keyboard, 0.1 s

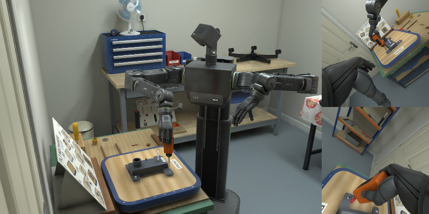R 26 637 1212, -2 100 -2, 10 -2 -100, 33, tips 26 13 103, 17 60 106, 3 57 105, -10 53 101, -23 55 91. L 364 560 1247, 0 100 0, 92 0 38, 81, tips 13 10 103, 18 -89 104, 3 -90 105, -11 -90 102, -24 -88 86. Base. Camera 890, 0 36 93, 100 1 0

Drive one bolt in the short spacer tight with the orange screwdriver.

R> r1 q1 x16
